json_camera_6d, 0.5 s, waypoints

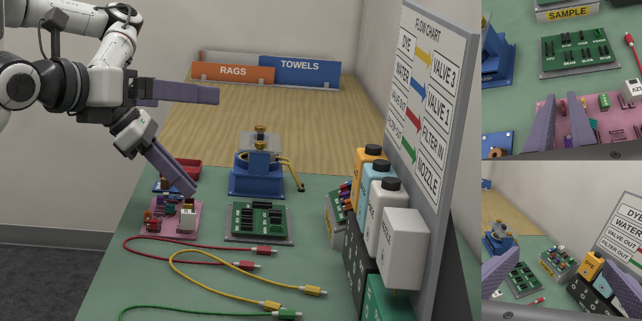R -89 -91 1040, 73 2 69, 69 3 -73, 128. L -99 52 1370, 66 72 22, -2 31 -95, 18. Base. Camera 1380, 7 -95 -31
{"right": {"position": [-0.089, -0.091, 1.040], "rotation": [0.034, -0.999, -0.013, 0.687, 0.033, -0.726], "gripper": 0.128}, "left": {"position": [-0.099, 0.052, 1.370], "rotation": [0.755, -0.619, -0.216, -0.020, 0.308, -0.951], "gripper": 0.018}, "base": [0.000, 0.000, 0.000]}

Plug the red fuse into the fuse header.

{"right": {"position": [-0.089, -0.091, 1.040], "rotation": [0.034, -0.999, -0.013, 0.687, 0.033, -0.726], "gripper": 0.128}, "left": {"position": [-0.114, 0.047, 1.369], "rotation": [0.756, -0.618, -0.216, -0.019, 0.309, -0.951], "gripper": 0.018}, "base": [0.000, 0.000, 0.000]}
